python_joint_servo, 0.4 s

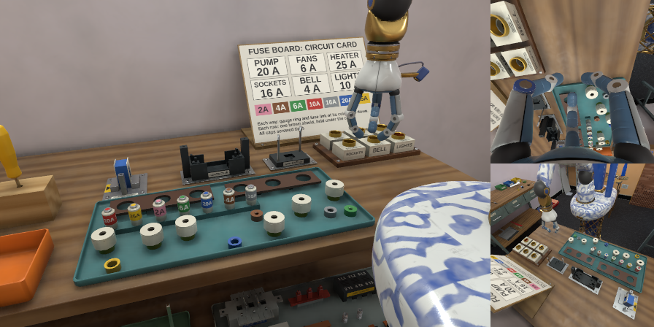R joints -2 26 -8 116 5 38 -151, 468 -33 126, 1 0 -100, -78 62 0, 33, tips 0 -25 147, 22 12 147, -21 12 147. Torso joints 580. Base. Camera -110 384 371, 88 -21 -43, -24 -97 -4
arm.servo_j([-0.030, 0.448, -0.133, 2.023, 0.095, 0.671, -2.631])
arm.gripper.move(0.033)
arm.move_thumb(0.000, -0.025, 0.147)
arm.move_index(0.022, 0.012, 0.147)
arm.move_middle(-0.021, 0.012, 0.147)
torso.move(0.580)
base.move(0.000, 0.000, 0.000)

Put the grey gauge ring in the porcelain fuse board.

arm.servo_j([-0.191, 0.348, -0.058, 2.228, 0.045, 0.568, -2.522])
